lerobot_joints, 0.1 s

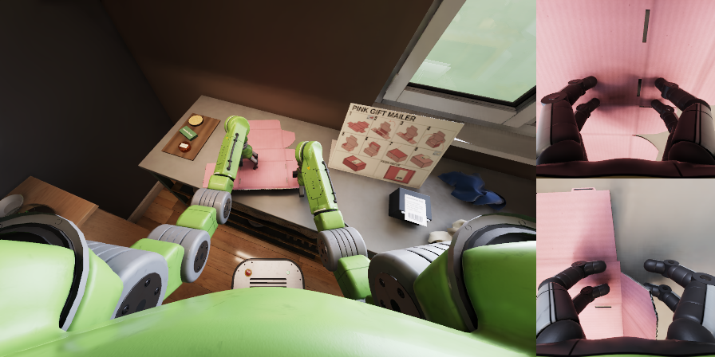R joints -9 -21 69 48 133 121 -35, 470 -163 14, 0 -10 -99, -100 -2 0, 46, tips 18 -31 130, 18 31 131, -18 31 130, -18 -31 130. L joints -9 25 18 57 43 -123 -37, 591 115 18, 1 0 -100, -3 100 0, 80, tips 18 48 147, 18 -48 146, -18 -48 147, -18 49 147. Torso joints 716. Base. Head 0 60. Camera 91 -1 746, 50 0 -86, 0 -100 0
{"right_j1.pos": -8.7, "right_j2.pos": -20.7, "right_j3.pos": 69.4, "right_j4.pos": 48.3, "right_j5.pos": 132.7, "right_j6.pos": 121.1, "right_j7.pos": -34.7, "right_grip.pos": 37, "right_thumb_x.pos": 18.4, "right_thumb_y.pos": -31.4, "right_thumb_z.pos": 130.4, "right_index_x.pos": 18.4, "right_index_y.pos": 30.8, "right_index_z.pos": 130.8, "right_middle_x.pos": -18.4, "right_middle_y.pos": 30.6, "right_middle_z.pos": 130.4, "right_ring_x.pos": -18.4, "right_ring_y.pos": -30.8, "right_ring_z.pos": 130.3, "left_j1.pos": -9.0, "left_j2.pos": 24.6, "left_j3.pos": 18.4, "left_j4.pos": 56.7, "left_j5.pos": 42.7, "left_j6.pos": -123.0, "left_j7.pos": -36.8, "left_grip.pos": 63, "left_thumb_x.pos": 18.4, "left_thumb_y.pos": 48.1, "left_thumb_z.pos": 146.5, "left_index_x.pos": 18.4, "left_index_y.pos": -47.8, "left_index_z.pos": 146.5, "left_middle_x.pos": -18.4, "left_middle_y.pos": -48.0, "left_middle_z.pos": 146.8, "left_ring_x.pos": -18.4, "left_ring_y.pos": 48.7, "left_ring_z.pos": 146.9, "t1.pos": 715.7, "forward.pos": 0.0, "left.pos": 0.0, "turn_left.pos": 0.0, "pan.pos": 0.1, "tilt.pos": 60.1}

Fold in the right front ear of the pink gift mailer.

{"right_j1.pos": -7.2, "right_j2.pos": -13.6, "right_j3.pos": 65.5, "right_j4.pos": 44.9, "right_j5.pos": 135.5, "right_j6.pos": 118.5, "right_j7.pos": -35.4, "right_grip.pos": 37, "right_thumb_x.pos": 18.4, "right_thumb_y.pos": -30.9, "right_thumb_z.pos": 130.0, "right_index_x.pos": 18.4, "right_index_y.pos": 30.8, "right_index_z.pos": 130.6, "right_middle_x.pos": -18.4, "right_middle_y.pos": 30.3, "right_middle_z.pos": 130.4, "right_ring_x.pos": -18.4, "right_ring_y.pos": -30.9, "right_ring_z.pos": 130.3, "left_j1.pos": -9.0, "left_j2.pos": 25.4, "left_j3.pos": 15.9, "left_j4.pos": 55.2, "left_j5.pos": 40.9, "left_j6.pos": -119.6, "left_j7.pos": -39.1, "left_grip.pos": 61, "left_thumb_x.pos": 18.4, "left_thumb_y.pos": 48.2, "left_thumb_z.pos": 147.2, "left_index_x.pos": 18.4, "left_index_y.pos": -45.0, "left_index_z.pos": 148.5, "left_middle_x.pos": -18.4, "left_middle_y.pos": -47.9, "left_middle_z.pos": 147.0, "left_ring_x.pos": -18.4, "left_ring_y.pos": 40.7, "left_ring_z.pos": 147.9, "t1.pos": 714.3, "forward.pos": 0.1, "left.pos": 0.1, "turn_left.pos": 0.0, "pan.pos": 0.1, "tilt.pos": 60.1}
